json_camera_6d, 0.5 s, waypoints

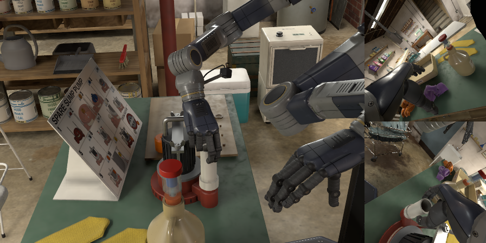R 65 77 1072, 4 85 52, 31 48 -82, 47, tips 16 16 125, 24 78 125, 6 78 125, -10 40 65, -22 39 59. L 203 129 698, -20 90 38, 96 10 26, 96, tips 15 12 123, 21 -106 124, 4 -106 125, -13 -107 122, -28 -104 102. Base. Camera 789, -5 -86 -51
{"right": {"position": [0.065, 0.077, 1.072], "rotation": [0.951, -0.195, 0.239, 0.305, 0.482, -0.821], "gripper": 0.047, "thumb": [0.016, 0.016, 0.125], "index": [0.024, 0.078, 0.125], "middle": [0.006, 0.078, 0.125], "ring": [-0.010, 0.040, 0.065], "little": [-0.022, 0.039, 0.059]}, "left": {"position": [0.203, 0.129, 0.698], "rotation": [-0.197, -0.419, 0.887, 0.960, 0.099, 0.260], "gripper": 0.096, "thumb": [0.015, 0.012, 0.123], "index": [0.021, -0.106, 0.124], "middle": [0.004, -0.106, 0.125], "ring": [-0.013, -0.107, 0.122], "little": [-0.028, -0.104, 0.102]}, "base": [0.000, 0.000, 0.000]}

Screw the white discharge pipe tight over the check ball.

{"right": {"position": [0.067, 0.076, 1.070], "rotation": [0.249, -0.510, 0.823, 0.967, 0.089, -0.238], "gripper": 0.036, "thumb": [0.015, 0.022, 0.125], "index": [0.024, 0.073, 0.125], "middle": [0.006, 0.073, 0.125], "ring": [-0.010, 0.040, 0.065], "little": [-0.021, 0.039, 0.059]}, "left": {"position": [0.203, 0.130, 0.698], "rotation": [-0.197, -0.418, 0.887, 0.960, 0.099, 0.260], "gripper": 0.096, "thumb": [0.015, 0.012, 0.123], "index": [0.021, -0.106, 0.124], "middle": [0.004, -0.106, 0.125], "ring": [-0.013, -0.107, 0.122], "little": [-0.028, -0.104, 0.102]}, "base": [0.000, 0.000, 0.000]}
